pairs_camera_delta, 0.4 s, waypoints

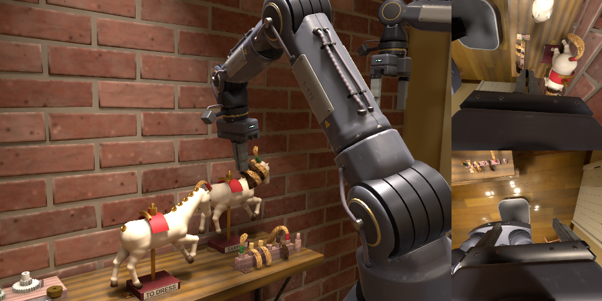R 414 -116 1004, -2 99 12, 79 -6 61, 110. L 41 38 1000, 13 96 26, -61 -13 78, 5. Base. Camera 423, 2 -99 -12

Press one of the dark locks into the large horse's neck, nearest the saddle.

R: position x=+0 y=+0 z=+0 rotation rx=+0.1 ry=+0.0 rz=-0.1 | L: position x=-85 y=-23 z=-52 rotation rx=+5.4 ry=+1.6 rz=-8.4 grip=-5 | base forward=+0 left=+0 turn_left=+0.0
